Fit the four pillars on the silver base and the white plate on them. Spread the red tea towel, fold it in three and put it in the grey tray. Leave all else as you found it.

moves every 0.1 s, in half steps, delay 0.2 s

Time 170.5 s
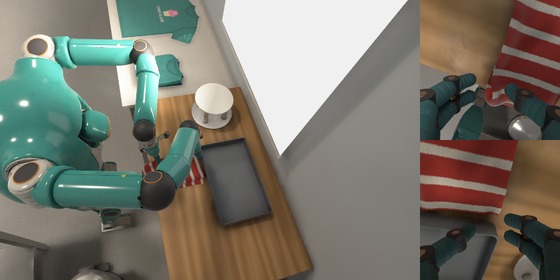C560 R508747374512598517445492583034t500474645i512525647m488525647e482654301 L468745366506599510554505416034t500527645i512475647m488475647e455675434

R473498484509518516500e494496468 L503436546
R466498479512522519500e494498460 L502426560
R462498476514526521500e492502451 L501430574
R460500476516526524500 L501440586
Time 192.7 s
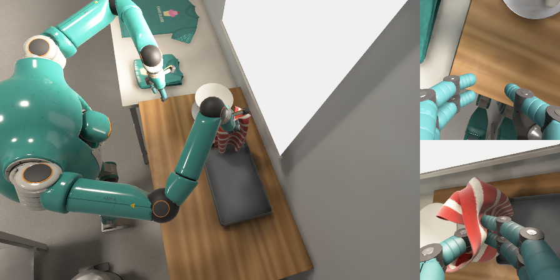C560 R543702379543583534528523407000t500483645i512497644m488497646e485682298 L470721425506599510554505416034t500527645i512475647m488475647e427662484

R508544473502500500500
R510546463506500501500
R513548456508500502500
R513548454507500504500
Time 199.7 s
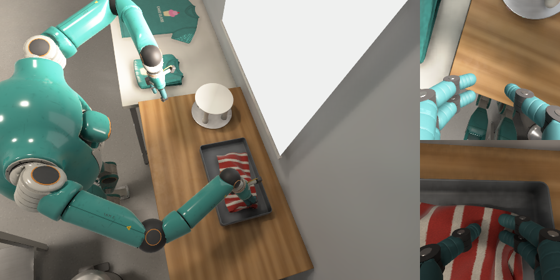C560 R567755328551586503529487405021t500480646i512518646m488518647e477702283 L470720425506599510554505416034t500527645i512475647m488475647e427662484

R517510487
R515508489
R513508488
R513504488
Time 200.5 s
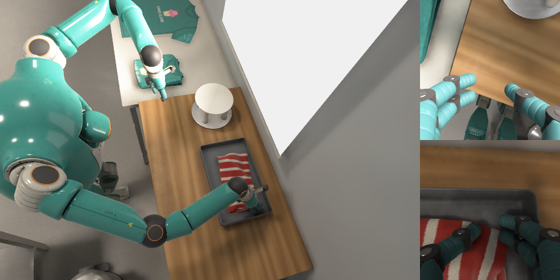C560 R573758323551586503529487405021t500480646i512518646m488518647e478702286 L470721425506599510554505416034t500527645i512475647m488475647e427662484

R474452476512500502500e486478448
R464448468513500505500e477476432
R458444467515500505500e473478431
R461458472515498505500e475486444
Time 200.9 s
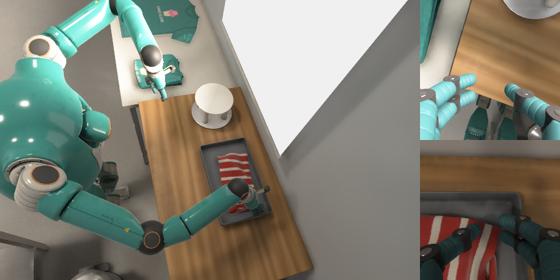C560 R570750320550586507529491405021t500480646i512518646m488518647e477699279 L470721425506599510554505416034t500527645i512475647m488475647e427662484

R476464479512498502500
R486484489505500503500
hold
hold
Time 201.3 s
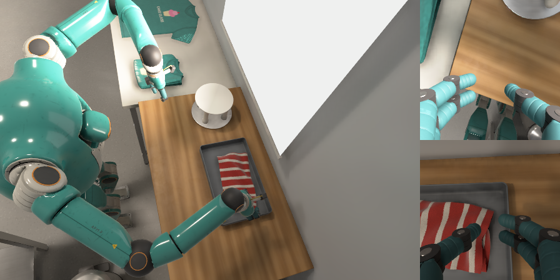C560 R562739314548586516529502404021t500480646i512518646m488518647e471695266 L470720425506599510554505416034t500527645i512475647m488475647e427662484

hold
R479500512502496492500t500496500i500504501m500504500
R456500528501492484500t500489500i500512501m500512500
R433500539500488478500t500489500i500511500
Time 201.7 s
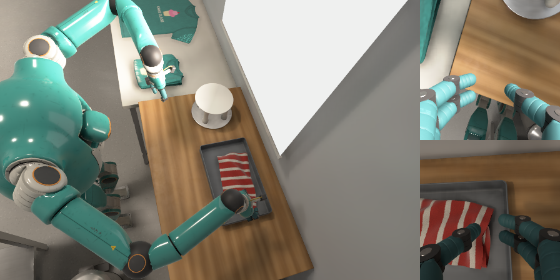C560 R562739314548586517529502404021t500480646i512518646m488518647e470695264 L470721425506599510554505416034t500527645i512475647m488475647e427662484

R416498550502484472500
R407498557502482468500
R406500559502480468500
R408502561502480470500
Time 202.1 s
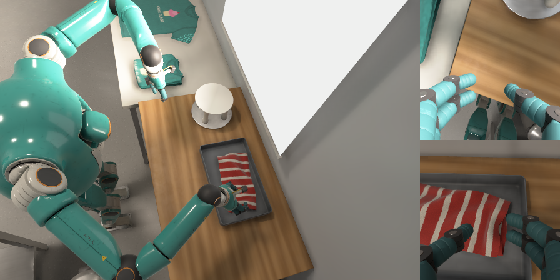C560 R546739324561576523539496408043t500469646i512529647m488529647e460698254 L470721425506599510554505416034t500527645i512475647m488475647e427662484

R410504561504480468500e467536483
R415510564504482468500e471550494
R423520566502482468500
R433530568502480468500
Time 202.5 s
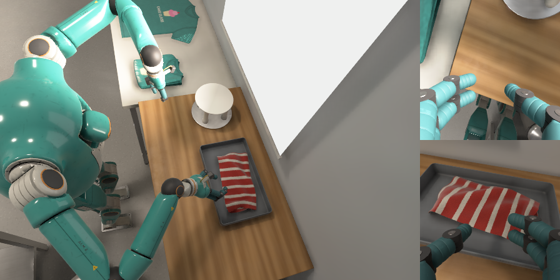C560 R529738336572561533549488414044t500469646i512530646m488530647e454704250 L470721425506599510554505416034t500527645i512475647m488475647e427662484

R441540570502482468500
R444544572502482468500e458592534
R452546568502482468500e456580536
R463538554503486474500e461562531
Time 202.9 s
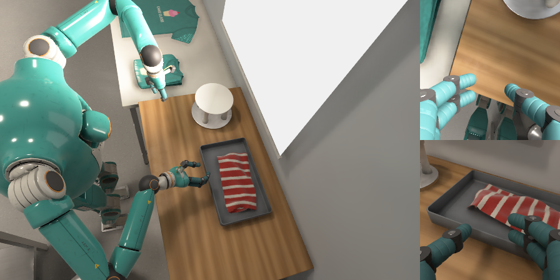C560 R512745353579540546557476422044t500469646i512530646m488530647e445726256 L470721425506599510554505416034t500527645i512475647m488475647e427662484

R474526538502490482500
R486514520
hold
hold
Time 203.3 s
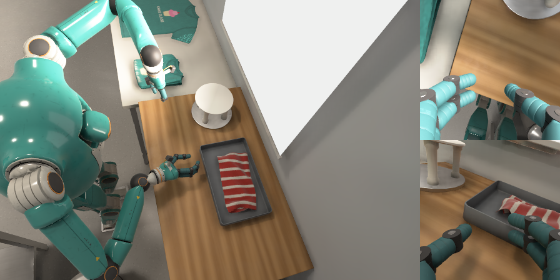C560 R505752364580527553560467427044t500469646i512530646m488530647e439735260 L470721425506599510554505416034t500527645i512475647m488475647e427662484

hold
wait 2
R504500501
hold
hold
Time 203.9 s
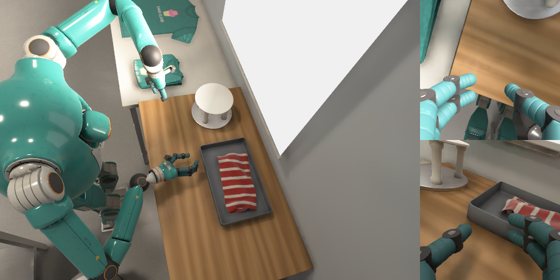C560 R505752364580526554560467427044t500469646i512530646m488530647e439736261 L470721425506599510554505416034t500527645i512475647m488475647e427662484

hold
R493498494500508500500t500492500i500508500m500508500
R486496489500516502500t500487500i500513500m500513500
R480494488500520502500
